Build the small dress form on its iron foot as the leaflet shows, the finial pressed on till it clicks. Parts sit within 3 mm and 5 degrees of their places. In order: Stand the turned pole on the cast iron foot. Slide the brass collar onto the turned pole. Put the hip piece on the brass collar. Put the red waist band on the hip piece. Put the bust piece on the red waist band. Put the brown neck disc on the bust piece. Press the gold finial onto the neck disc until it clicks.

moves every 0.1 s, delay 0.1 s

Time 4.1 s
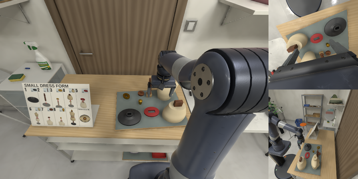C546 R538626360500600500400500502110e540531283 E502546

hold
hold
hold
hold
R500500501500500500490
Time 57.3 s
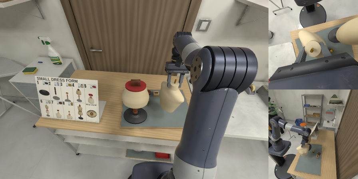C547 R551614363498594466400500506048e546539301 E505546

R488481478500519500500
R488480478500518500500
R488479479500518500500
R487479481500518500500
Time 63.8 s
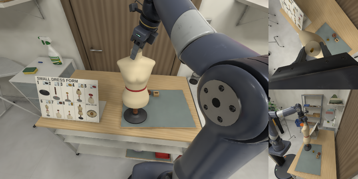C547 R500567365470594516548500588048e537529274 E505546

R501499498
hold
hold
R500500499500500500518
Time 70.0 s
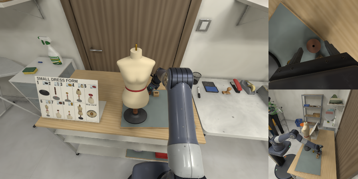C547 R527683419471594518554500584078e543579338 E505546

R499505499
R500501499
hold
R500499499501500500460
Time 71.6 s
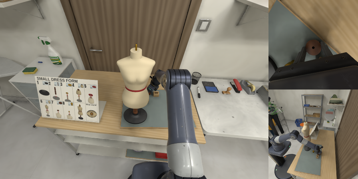C547 R526687419472594519554499584052e543581339 E505546

R500475499
R500460497
R500452495
R500447492
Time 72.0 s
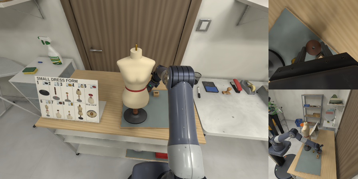C547 R526674419472594519554499584052e543575336 E505546

R499445489
R498446486
R498447484
R499448481
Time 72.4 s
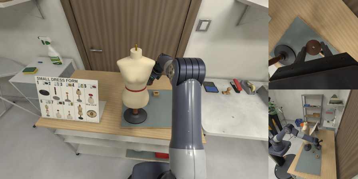C547 R525651414472594519554499584052e542561327 E505546

R499448479
R500448479
R501448479
R502447480
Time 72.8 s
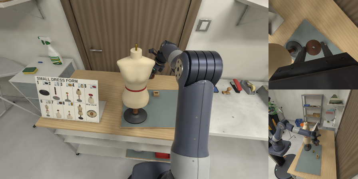C547 R525625405472594519554499584052e542546311 E505546

R502447482
R503447484500499500500
R503447485
R503447486500499500500
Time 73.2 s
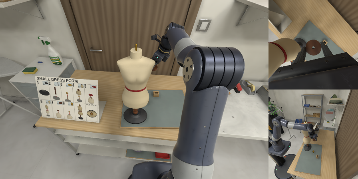C547 R526605399472594519553499585052e542541304 E505546

R502446486500498500500
R501446485
R498447484
R494448482499499500500
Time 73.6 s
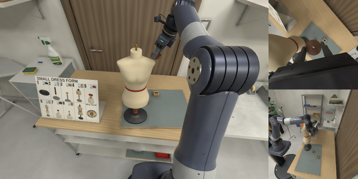C547 R527581393471594519552499585052e542537298 E505546

R489451480
R483454476500499500500
R477458472500498501500
R472464469
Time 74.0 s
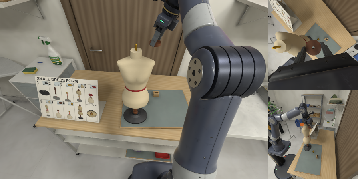C547 R521560383471594518551499586052e541536294 E505546

R468471468500499500500
R465479468500499500500
R465487469
R473497476
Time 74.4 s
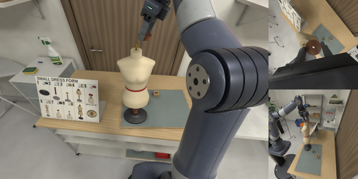C547 R507549370471594518549499587052e537532286 E505546

R483504484500499500500
R493505493
hold
hold
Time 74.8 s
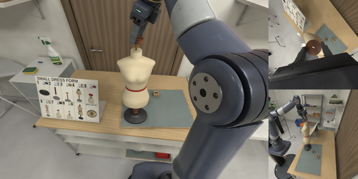C547 R500550364471594517549499587052e536530279 E505546

hold
R501499499
hold
R501502500502500500500
R501504500505500499500
R501505499506500499500
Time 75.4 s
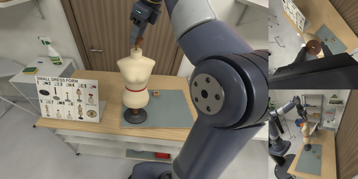C547 R500551365471594519549497587052e536530278 E505546

R501505499
R501505500
R501505500
R501505499
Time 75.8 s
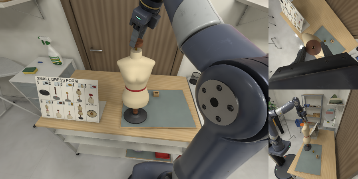C547 R500553365472593523548493587052e537529274 E505546

R501505499
R501505499
R501505500
R501505499
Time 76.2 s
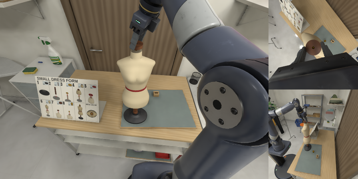C547 R500556365472593523549493587052e537529273 E505546

R501505499
R501505499
R501505500
R501505499
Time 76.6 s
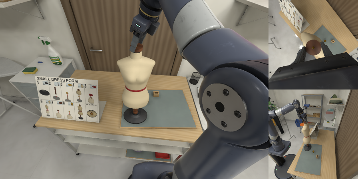C547 R500558365472593523549493587052e537529272 E505546

R501505499
R500505499
R500507500500500499500
R501499501
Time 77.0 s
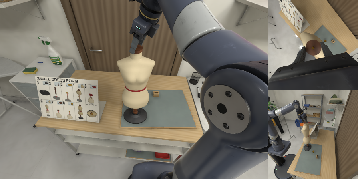C547 R500560364471593523549493587053e537529272 E505546

hold
hold
hold
hold
R501499499500500501500
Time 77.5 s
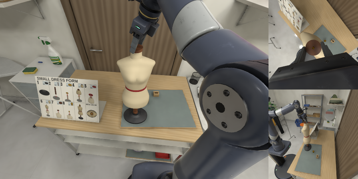C547 R500559365472593523548493587052e537529272 E505546

R501500499500500500518
hold
hold
R501499500
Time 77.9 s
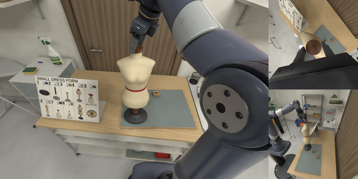C547 R500559364472593523548493587063e537529272 E505546

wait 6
R501500499
hold
hold
R502490498
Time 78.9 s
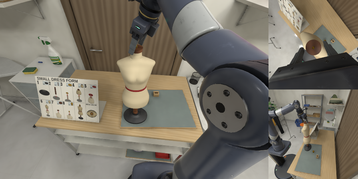C547 R500560365472593523548493587070e537529272 E505546

R505480497
R509476497
R514479497500499500500
R527489499
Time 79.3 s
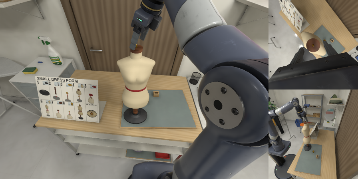C547 R502553364472593523549493587070e537529273 E505546

R540501502500498501497
R547511504499498501500
R548520506499498500500
R544528508500498500500
